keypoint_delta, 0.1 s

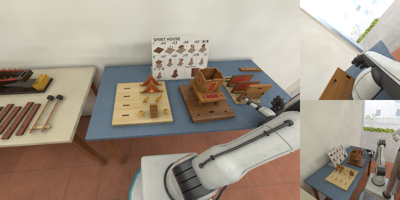R 661 546 455, -1 0 100, 100 0 1, 136, tips 21 -27 169, 30 160 170, 6 160 171, -17 161 166, -40 158 139. Base. Head -4 51. Camera 615, 0 78 63, 100 0 0

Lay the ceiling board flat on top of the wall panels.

R498501509500497500500497500t500500500i500500500m500500500r500500500l500500500 B500500500
